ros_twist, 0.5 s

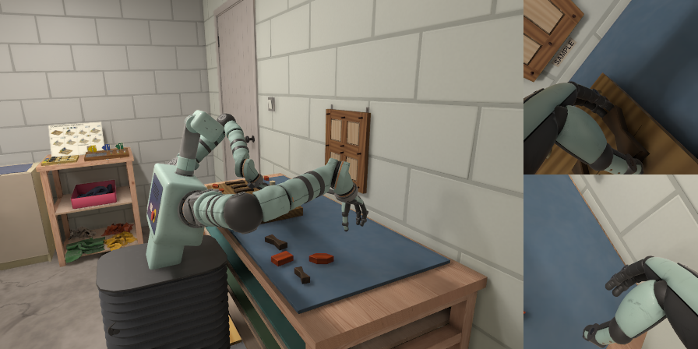R 497 -458 149, 0 -4 -100, 97 26 -1, 50, tips 13 8 104, 17 70 106, 4 71 105. L 435 -5 65, 1 0 -100, -99 11 -1, 67, tips 13 1 104, 18 -79 106, 3 -79 105. Base. Camera -120 -1194 568, 39 88 -27, 91 -41 -3

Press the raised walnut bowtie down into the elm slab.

right_twist: {linear: {x: 0.000, y: 0.000, z: 0.000}, angular: {x: 0.00, y: 0.00, z: 0.00}}
right_gripper: {position: 0.050}
right_thumb: {thumb_x: 0.000, thumb_y: 0.000, thumb_z: 0.000}
right_index: {index_x: 0.000, index_y: 0.000, index_z: 0.000}
right_middle: {middle_x: 0.000, middle_y: 0.000, middle_z: 0.000}
left_twist: {linear: {x: -0.001, y: -0.003, z: 0.025}, angular: {x: 0.00, y: 0.00, z: 0.00}}
left_gripper: {position: 0.045}
left_thumb: {thumb_x: 0.001, thumb_y: -0.022, thumb_z: 0.000}
left_index: {index_x: -0.001, index_y: 0.021, index_z: 0.001}
left_middle: {middle_x: 0.000, middle_y: 0.016, middle_z: 0.000}
cmd_vel: {linear: {x: 0.000, y: 0.000}, angular: {z: 0.000}}
